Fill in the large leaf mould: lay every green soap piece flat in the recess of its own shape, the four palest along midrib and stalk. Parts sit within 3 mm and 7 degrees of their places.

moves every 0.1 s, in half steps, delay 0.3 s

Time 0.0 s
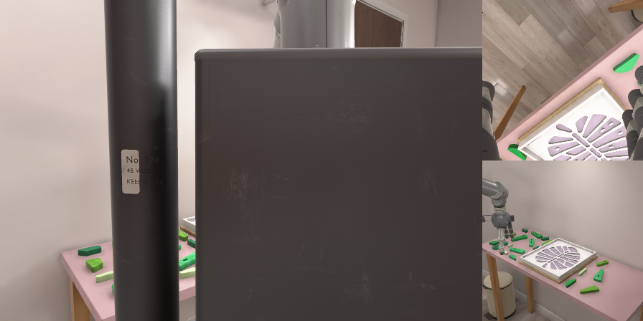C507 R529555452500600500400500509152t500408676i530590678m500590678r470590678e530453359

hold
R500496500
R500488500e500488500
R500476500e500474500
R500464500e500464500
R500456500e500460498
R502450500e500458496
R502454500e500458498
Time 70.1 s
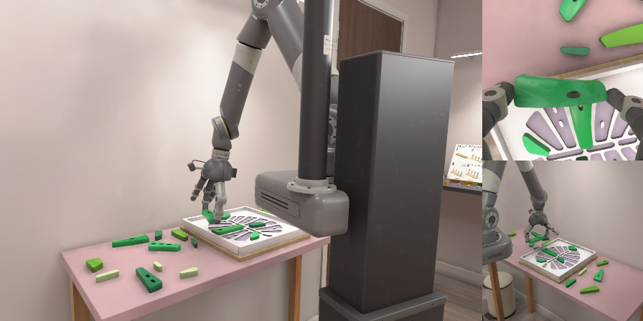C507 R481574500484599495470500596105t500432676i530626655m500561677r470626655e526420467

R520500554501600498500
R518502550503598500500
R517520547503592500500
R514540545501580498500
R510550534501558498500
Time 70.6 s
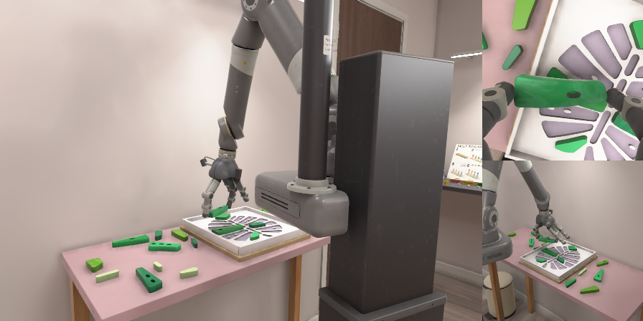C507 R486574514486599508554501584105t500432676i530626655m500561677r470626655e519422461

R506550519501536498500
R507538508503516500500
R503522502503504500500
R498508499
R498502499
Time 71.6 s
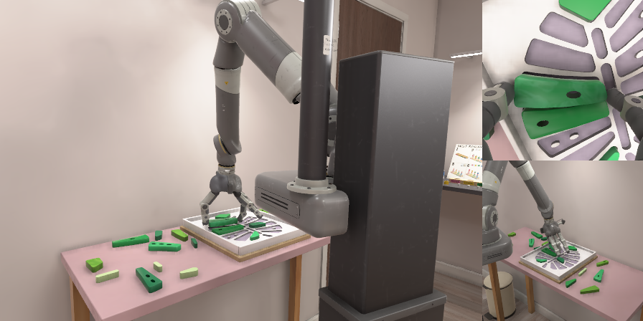C507 R490587524495598517595499531105t500432676i530626655m500561677r470626655e502434463

R502512501
R501510498
R501508498
hold
R500500500
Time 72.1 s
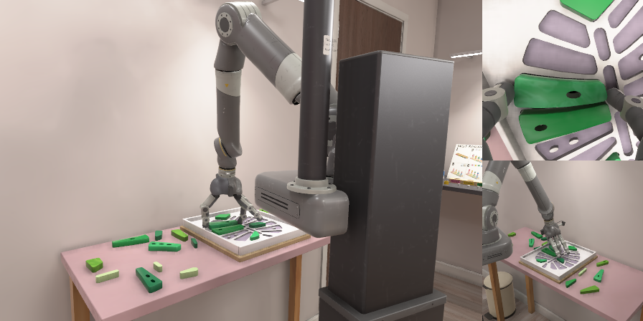C507 R490590524495599516595500532105t500432676i530626655m500561677r470626655e502435466

Rt500502499m500502501
Rm500503502
Rt500494500m500505501
Rt500491500
Rt500492500m500500499
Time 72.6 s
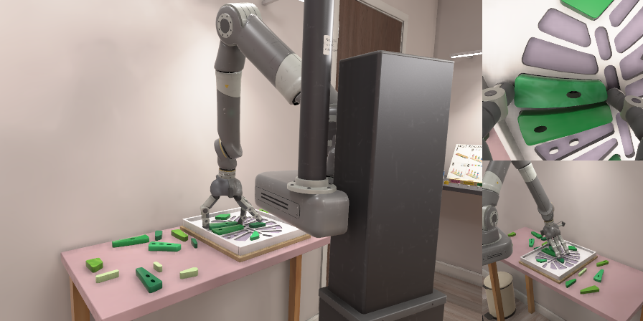C507 R490591524495599516595500532106t500432676i530626655m500562678r470626655e502435468

Rm500498499
Rt500499500
Rt500501500
Rt500502500
hold
hold
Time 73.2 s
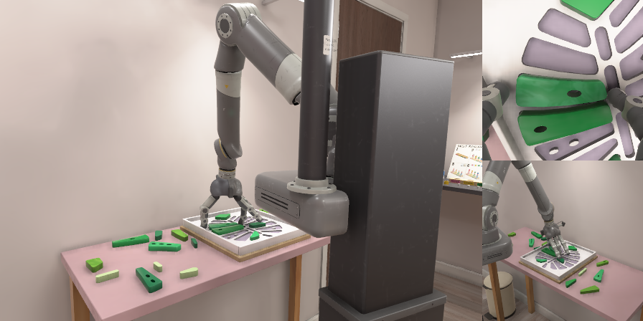C507 R490591524495599516595500532114t500427676i530626655m500564678r470626655e502435467

hold
R500482500t500510500i500498502m500491500r500498501
R498460499t500514500m500487500
R490438490500498500500t500513500m500487500r500499501
R475430479498496499500t500509500m500488500
R450454461497494498500t500506500m500488500
R427484444495492496500t500506500m500488500
R414500434495490496500t500508500m500488500
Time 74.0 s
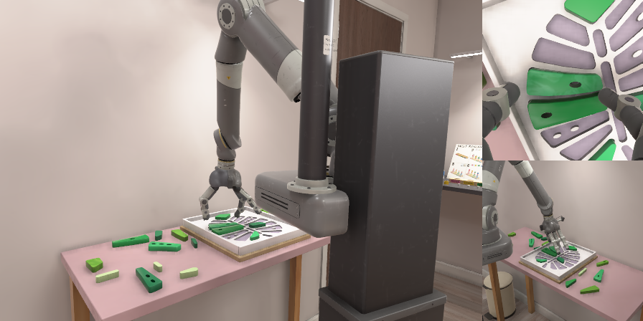C507 R489583524494598516595500533092t500438676i530625657m500553678r470624657e503431460

R409502428495488496500t500510500m500490500
R407500427494488498500t500512500m500495500
R406500426494488498500t500512500m500497500
R406500426496488499500t500512500
R404500425496488499500t500503500
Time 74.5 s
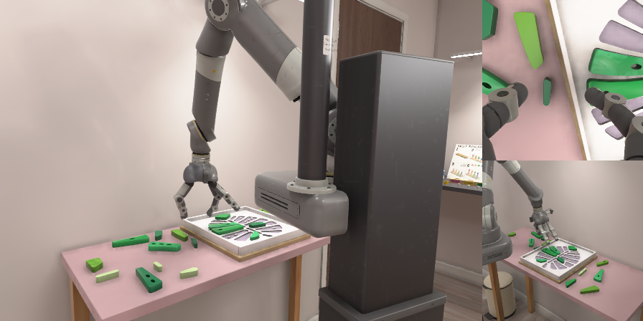C507 R467577506496599512591499541063t500449676i530624657m500535678r470625657e498432442

R407498424495488496500t500506499i500497502m500488498r500497502
R407500427495488496500t500503500i500501500m500499500r500499500
R407500427494486498500t500505500i500501499r500501499
R407500427494488498500t500501501m500504501
R407500427496488499500t500503500m500503500
